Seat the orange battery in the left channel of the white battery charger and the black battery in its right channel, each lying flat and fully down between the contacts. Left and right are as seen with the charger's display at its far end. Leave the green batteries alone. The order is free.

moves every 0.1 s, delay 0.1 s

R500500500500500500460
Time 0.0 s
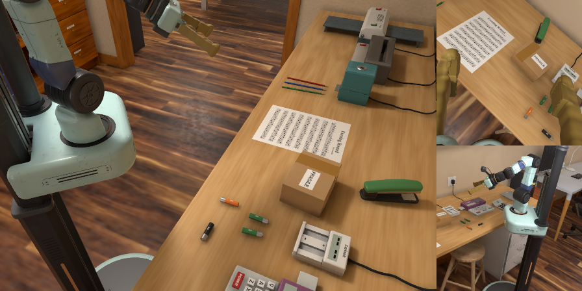C540 R496580436582557509513497401100e422533388

R500504496500503501460
R500511490501506503460
R500521480502512506500
R499531471502519509460
R499540464501526512470
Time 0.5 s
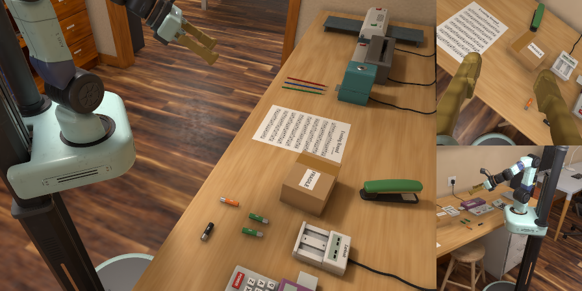C540 R496585431580560503504499400060e422533390

R498545460500531513500
R498547458499534512500
R497546458498535511500
R497544459497536510500
R497543461496536508500
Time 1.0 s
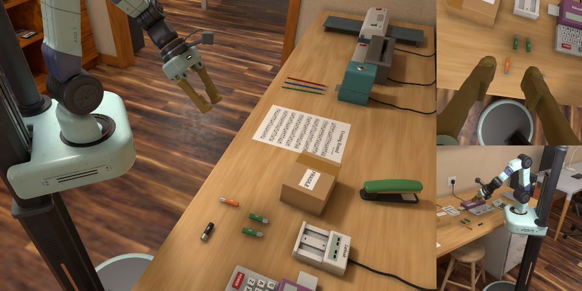C540 R495610409553575461446494416030e433533403

R497543462496536506500
R496542463496536504500
R496541465497536501500
R497541466497536499500
R497542466497536496500
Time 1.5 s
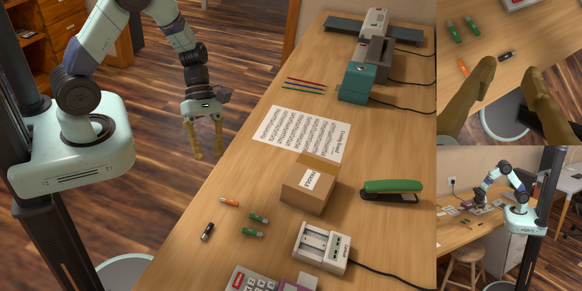C540 R493632390511575434407484466030e458545414

R498543467497536494500
R498542469497535493500
R498541471497533492500
R499537476497527492500
R500531482498520493500
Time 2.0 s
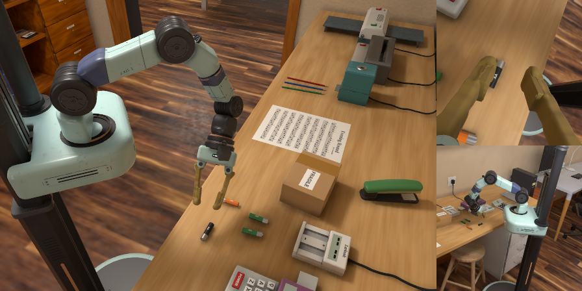C540 R492654373476571434404494528030e477567408

R500521489499512495500
R501513495499505497500
R501506499500501498500
R501503500500500499500
hold
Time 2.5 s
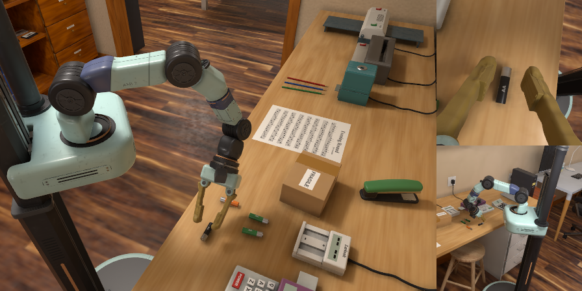C540 R491662369470572437410500543030e481577403

hold
R500500500
R500506500
R499512500
R499516500
R499517500
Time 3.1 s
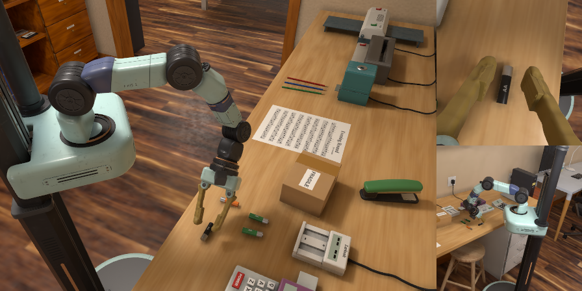C540 R491664369470572437410500543030e481580403

R500514501
R500510501
hold
hold
hold
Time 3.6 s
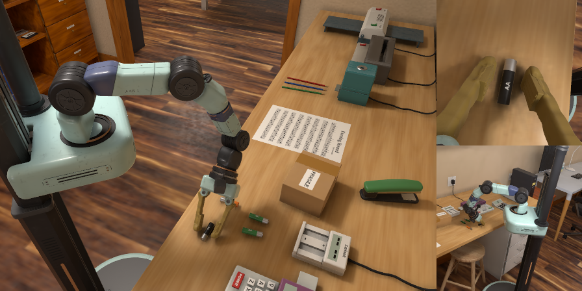C540 R491671369470572437410500543030e482585403

R500500500501499500470
R500501500
R500501499500500500500
hold
R500500500
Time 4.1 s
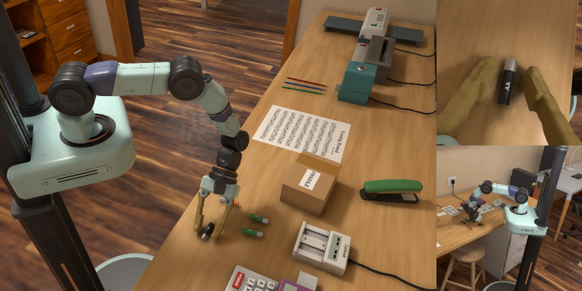C540 R491671369471572437409500542030e482585403

hold
hold
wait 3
R502492499500498500500
R506483498500495499500
R515476496501486498500
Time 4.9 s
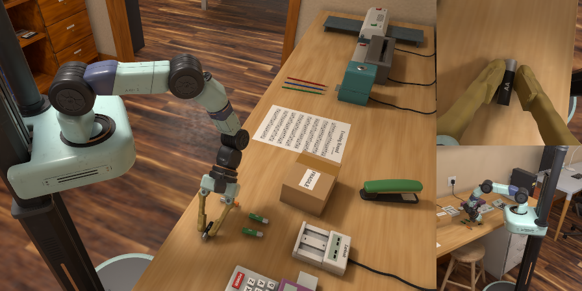C540 R492669369472572437409500541012e482584403

R525475494501478498500
R535477492502471498500
R542481490503467497500
R546486489503464497500
R549490489503464497500
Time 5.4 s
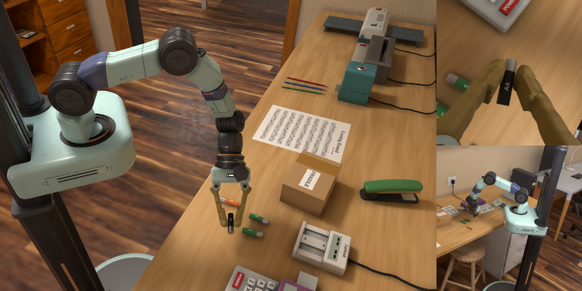C540 R508657365505576435400503496012e479570402

R551493490503464497500
R553495490503464496500
R553498489501464497500
R552501489498464498500
R549503490496466498500
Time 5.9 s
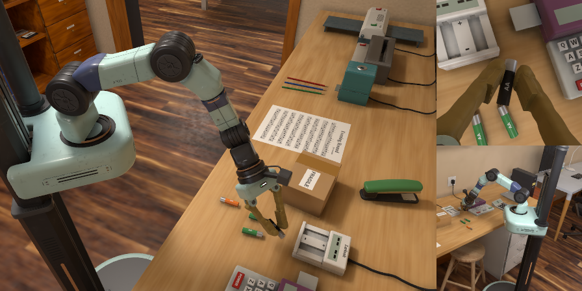C540 R534655359545577454423508437012e478568391

R545506491494469498500
R535508493493475499500
R524509495494483499500
R514508496497491499500
R507507498498496499500
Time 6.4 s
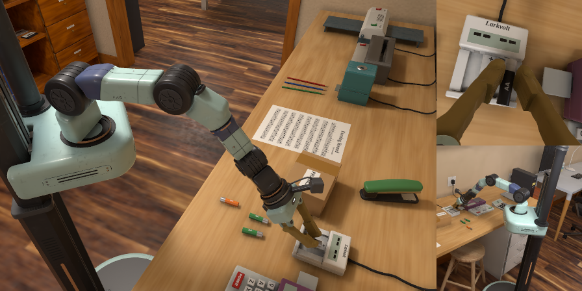C540 R552659356562573471457501410012e480579383

R503504499
R501502500500499500500
hold
hold
hold
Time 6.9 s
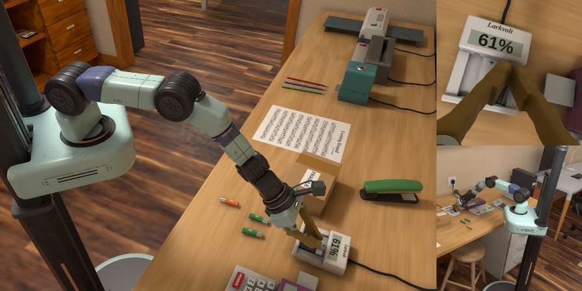C540 R553660355563572472459500409000e480582382

R501503500
R502507500
R501508500
R500508500
R501509500
R500510500
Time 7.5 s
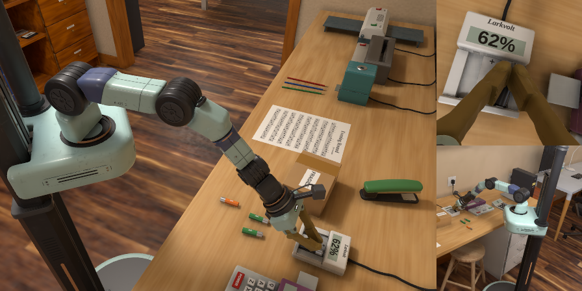C540 R553663355563572472459500409000e480586382

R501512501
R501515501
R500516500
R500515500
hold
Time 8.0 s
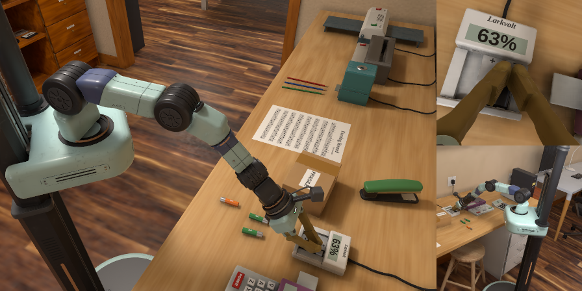C540 R554665355564571471459500409000e480589382

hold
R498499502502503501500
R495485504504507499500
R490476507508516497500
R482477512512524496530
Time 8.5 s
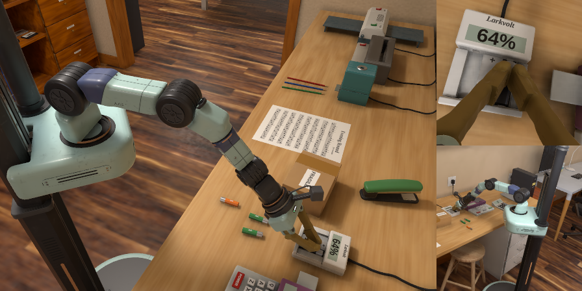C540 R553663356563571470455502411000e480585383

R477483515513530495500
R476489516513534494500
R476494516513536494500
R476496516512537494500
R475497517511537493500
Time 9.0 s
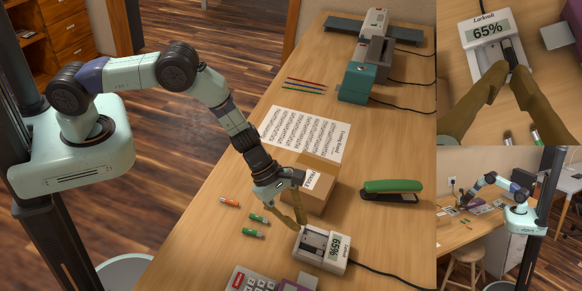C540 R543654363551574456418525448014e480572392

R474498517511537493500
R475500517511537493500
R477501516511537494500
R477503516510537495500
R477503516511537495500
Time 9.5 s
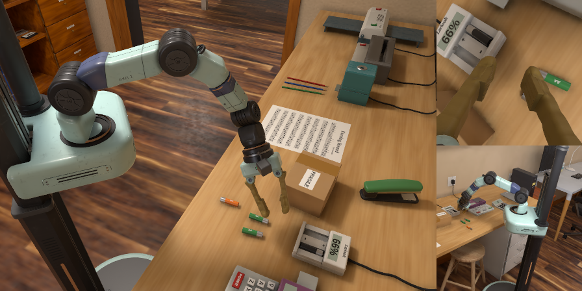C540 R530653372528578445410541513030e479570401

R478504516511537495500
R479504516512537496500
R479505517513537498500
R480505516513537499500
R480505516513536501500
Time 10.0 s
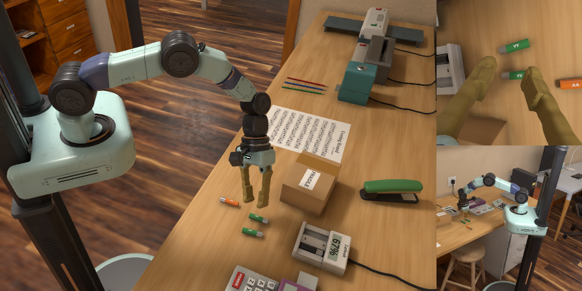C540 R519655380499588453442538572030e480572403

R481505516514536502500
R481506516514536504500
R482507516514535505500
R483508515514534507500
R484508514514532508500
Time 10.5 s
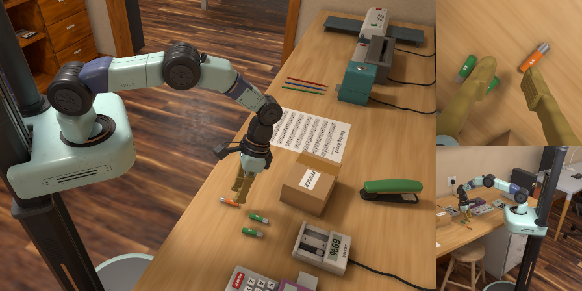C540 R510658389474595484499516599030e481576397

R487508512512525507500
R491508509509518506500
R495507505505511504500
R497506503503506502500
R499504501
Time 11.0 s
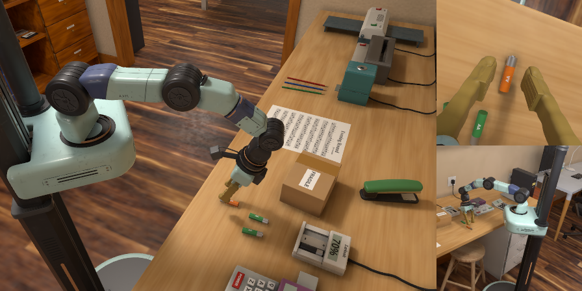C540 R504662394463592514538501593030e482583390

hold
hold
hold
R500505501
R500511501
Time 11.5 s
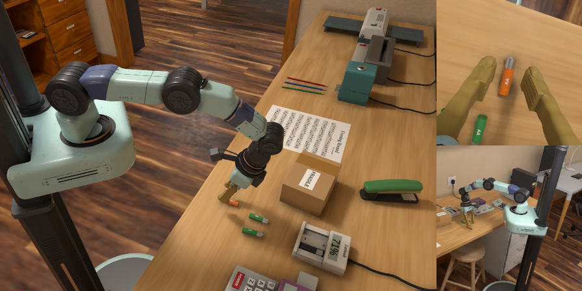C540 R504663394463591516540500592030e482584390

R500515501500500501500
R500516501
R500513501
R501509501
R501504500
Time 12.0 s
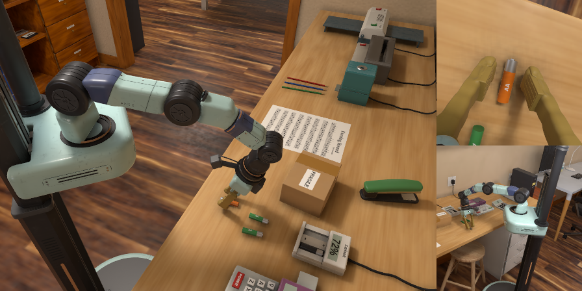C540 R504670395462591516540500592030e482592390

hold
hold
R500500500499500500470
R500501500
hold
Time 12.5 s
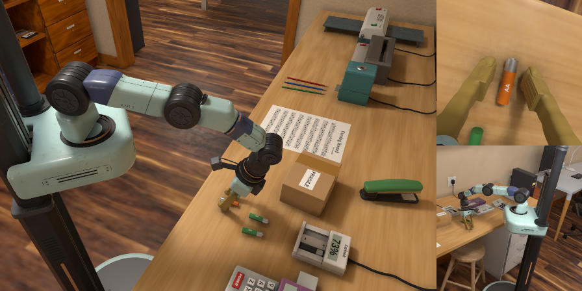C540 R504671395462591516540500592030e482593390

hold
hold
hold
hold
hold
